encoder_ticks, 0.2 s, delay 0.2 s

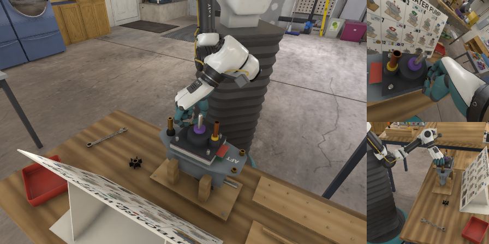R joints 17 1 94 -37 -102 71, 444 -341 193, 0 0 -100, 13 -99 0, 2, tips 18 34 106, 18 58 107, 6 43 71, -10 41 63, -21 40 57. Torso joints 450. Base. Camera 891 -466 562, -77 18 -61, 22 98 1
2236,2061,3122,1631,887,2861,2,18,34,106,18,58,107,6,43,71,-10,41,63,-21,40,57,450,0,0,2048

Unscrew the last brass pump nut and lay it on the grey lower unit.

2162,2108,3233,1759,1000,2632,0,19,45,100,20,48,101,6,43,67,-10,40,59,-20,41,54,450,0,0,2048
